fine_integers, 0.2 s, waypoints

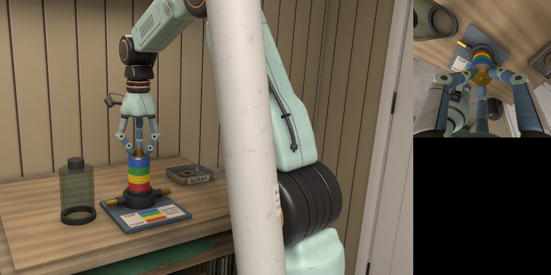R 442 -166 996, 0 0 -100, -33 -94 0, 27, tips 0 -22 146, 18 11 146, -19 11 146. Base. Camera -232 549 1275, 53 -81 -24, -83 -55 4
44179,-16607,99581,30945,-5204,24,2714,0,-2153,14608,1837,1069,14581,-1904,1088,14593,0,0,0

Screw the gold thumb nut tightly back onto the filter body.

44052,-16610,99638,28807,-12385,71,1303,0,-705,13961,59,244,13679,-180,-241,13594,-42,15,0
